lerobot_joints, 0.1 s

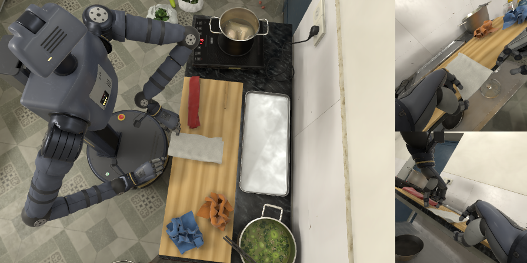R joints -36 44 -23 111 17 30 11, 321 -155 774, 59 56 -58, 55 25 80, 16, tips 15 25 124, 15 69 125, 6 43 74, -10 40 66, -22 39 59. L joints 75 13 -130 126 3 -85 126, 347 -16 780, 15 -16 -98, -95 25 -18, 17, tips 15 -24 125, 15 -69 125, 6 -44 74, -10 -40 66, -21 -39 60. Torso joints 681. Base. Camera 507 -388 2007, -4 30 -95, 99 14 1
{"right_j1.pos": -35.7, "right_j2.pos": 43.7, "right_j3.pos": -22.6, "right_j4.pos": 110.8, "right_j5.pos": 17.4, "right_j6.pos": 30.5, "right_j7.pos": 11.3, "right_grip.pos": 17, "right_thumb_x.pos": 15.2, "right_thumb_y.pos": 24.7, "right_thumb_z.pos": 124.3, "right_index_x.pos": 15.5, "right_index_y.pos": 69.0, "right_index_z.pos": 125.4, "right_middle_x.pos": 6.4, "right_middle_y.pos": 43.1, "right_middle_z.pos": 74.3, "right_ring_x.pos": -10.1, "right_ring_y.pos": 39.9, "right_ring_z.pos": 65.9, "right_little_x.pos": -21.7, "right_little_y.pos": 39.2, "right_little_z.pos": 59.4, "left_j1.pos": 74.6, "left_j2.pos": 13.5, "left_j3.pos": -130.4, "left_j4.pos": 126.1, "left_j5.pos": 3.0, "left_j6.pos": -85.4, "left_j7.pos": 125.7, "left_grip.pos": 18, "left_thumb_x.pos": 14.8, "left_thumb_y.pos": -24.1, "left_thumb_z.pos": 124.5, "left_index_x.pos": 15.0, "left_index_y.pos": -69.3, "left_index_z.pos": 125.3, "left_middle_x.pos": 6.5, "left_middle_y.pos": -43.7, "left_middle_z.pos": 74.5, "left_ring_x.pos": -10.1, "left_ring_y.pos": -40.1, "left_ring_z.pos": 66.2, "left_little_x.pos": -21.4, "left_little_y.pos": -39.3, "left_little_z.pos": 59.7, "t1.pos": 681.3, "forward.pos": 0.0, "left.pos": 0.0, "turn_left.pos": 0.0}

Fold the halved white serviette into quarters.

{"right_j1.pos": -34.8, "right_j2.pos": 41.7, "right_j3.pos": -23.5, "right_j4.pos": 109.5, "right_j5.pos": 16.5, "right_j6.pos": 31.2, "right_j7.pos": 10.3, "right_grip.pos": 17, "right_thumb_x.pos": 15.4, "right_thumb_y.pos": 24.5, "right_thumb_z.pos": 124.3, "right_index_x.pos": 15.4, "right_index_y.pos": 69.1, "right_index_z.pos": 125.4, "right_middle_x.pos": 6.4, "right_middle_y.pos": 43.1, "right_middle_z.pos": 74.4, "right_ring_x.pos": -10.1, "right_ring_y.pos": 39.9, "right_ring_z.pos": 66.0, "right_little_x.pos": -21.1, "right_little_y.pos": 39.6, "right_little_z.pos": 59.2, "left_j1.pos": 68.5, "left_j2.pos": 15.2, "left_j3.pos": -132.0, "left_j4.pos": 125.2, "left_j5.pos": -10.5, "left_j6.pos": -89.7, "left_j7.pos": 124.7, "left_grip.pos": 18, "left_thumb_x.pos": 14.9, "left_thumb_y.pos": -24.2, "left_thumb_z.pos": 124.5, "left_index_x.pos": 14.4, "left_index_y.pos": -69.4, "left_index_z.pos": 125.3, "left_middle_x.pos": 6.4, "left_middle_y.pos": -43.3, "left_middle_z.pos": 74.8, "left_ring_x.pos": -10.4, "left_ring_y.pos": -40.6, "left_ring_z.pos": 65.6, "left_little_x.pos": -21.2, "left_little_y.pos": -39.3, "left_little_z.pos": 59.8, "t1.pos": 681.8, "forward.pos": 0.1, "left.pos": 0.0, "turn_left.pos": 0.0}
